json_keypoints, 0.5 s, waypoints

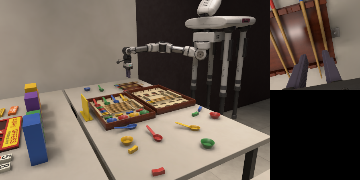R 759 -389 87, 0 0 -100, -19 -98 0, 27. Base. Camera 1749 1029 492, -57 -77 -30, -79 61 -4
{"arm": {"points": [759.2, -388.8, 207.0, 763.2, -365.9, 86.9, 754.2, -412.0, 87.0]}, "base": [0.0, 0.0, 0.000]}

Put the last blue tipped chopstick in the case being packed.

{"arm": {"points": [778.8, -387.1, 197.2, 782.2, -367.9, 77.1, 774.5, -407.2, 77.3]}}
